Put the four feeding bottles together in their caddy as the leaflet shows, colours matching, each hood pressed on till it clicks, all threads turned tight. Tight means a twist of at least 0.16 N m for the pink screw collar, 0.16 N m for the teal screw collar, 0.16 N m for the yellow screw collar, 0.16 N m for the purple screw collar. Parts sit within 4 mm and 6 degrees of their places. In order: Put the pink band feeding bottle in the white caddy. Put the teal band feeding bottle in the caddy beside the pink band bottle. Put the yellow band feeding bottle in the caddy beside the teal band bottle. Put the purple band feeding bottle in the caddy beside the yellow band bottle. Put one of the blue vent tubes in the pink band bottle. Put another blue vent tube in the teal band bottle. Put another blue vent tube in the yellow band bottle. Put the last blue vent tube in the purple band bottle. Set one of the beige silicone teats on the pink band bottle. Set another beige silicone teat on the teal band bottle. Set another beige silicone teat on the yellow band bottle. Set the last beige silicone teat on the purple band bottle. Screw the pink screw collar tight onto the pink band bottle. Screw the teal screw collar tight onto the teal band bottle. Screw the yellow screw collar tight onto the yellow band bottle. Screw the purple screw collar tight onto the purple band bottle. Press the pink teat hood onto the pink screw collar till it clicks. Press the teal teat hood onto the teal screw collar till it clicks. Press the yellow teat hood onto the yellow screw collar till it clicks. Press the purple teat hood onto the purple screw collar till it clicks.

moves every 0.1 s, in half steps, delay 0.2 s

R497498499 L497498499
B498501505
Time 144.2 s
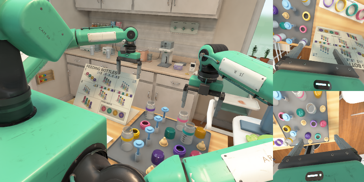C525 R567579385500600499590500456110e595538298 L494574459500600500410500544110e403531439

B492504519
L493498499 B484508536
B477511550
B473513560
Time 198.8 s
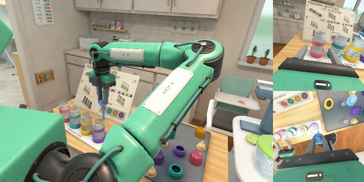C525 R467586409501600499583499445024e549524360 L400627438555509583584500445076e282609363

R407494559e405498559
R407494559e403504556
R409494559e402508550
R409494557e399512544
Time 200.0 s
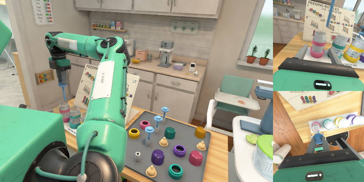C525 R409584446501600499583499445024e484530389 L399627438555509583584500445076e282609363

R502508500
hold
hold
hold
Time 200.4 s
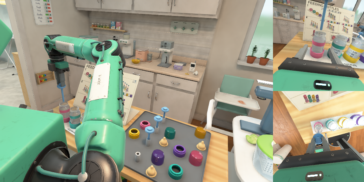C525 R407587448501600500583499445024e479533390 L400627438555509583584500445076e282609363

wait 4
R506498497
hold
hold
R501498496
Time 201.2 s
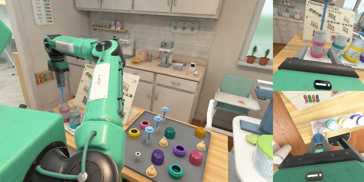C525 R407587448501600500583499445024e480533390 L400627438555509583584500445076e282609363

hold
R501500496
R502510498
R502524498
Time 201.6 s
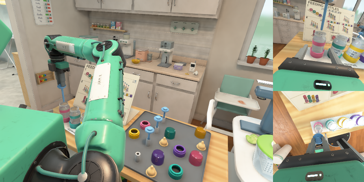C525 R407587448501600500583499445024e480533390 L400627438555509583584500445076e282609363

R502546498
R500562498e497526510
R499570496
R499568496500498500500
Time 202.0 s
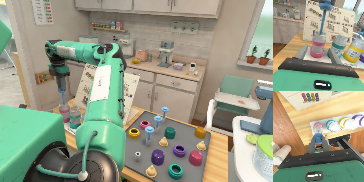C525 R407595448501600500583499445024e480536391 L400627438555509583584500445076e282609363

R499556496
R502542498
R502526498
R501516496
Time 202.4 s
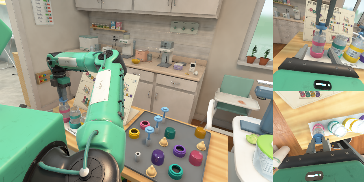C525 R407609448501600500584499445024e481542393 L400627438555509583584500445076e282609363

R501510496
hold
hold
R502502498500500500516
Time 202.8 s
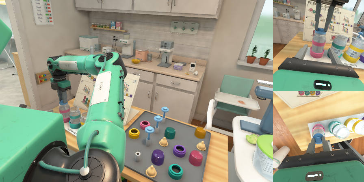C525 R406613448501600500584499445024e481544394 L400627438555509583584500445076e282609363

hold
hold
hold
R504490497
R506474497
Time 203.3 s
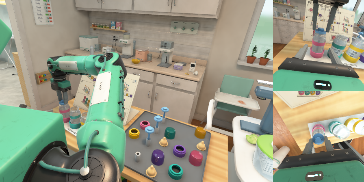C525 R406613448501600500584499445040e481544394 L400627438555509583584500445076e282609363

R519456491
R540444482
R567454475e567464487
R592478465e589468484
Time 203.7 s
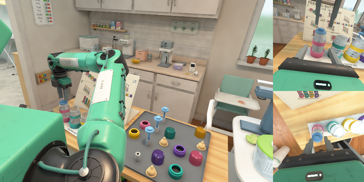C525 R409607447501600500584499445040e483541393 L399627438555509583584500445076e282609363

R604498462
R608504461
R606504459
R606502459e598492466
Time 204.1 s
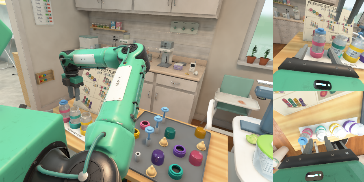C525 R428603440501600500584499445040e501534389 L400627438555509583584500445076e282609363

R606504459e596492461
R606504459e593498457
R606504459e593504453
R608504461e590508449
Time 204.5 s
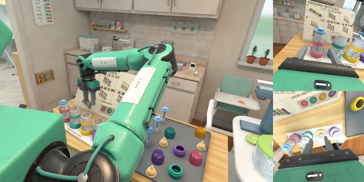C525 R448604433501600500584500445040e524532382 L400627438555509583584500445076e282609363

R608504461e587508444
R606504459e584510438
R606504459e580514435
R606504461e577518431
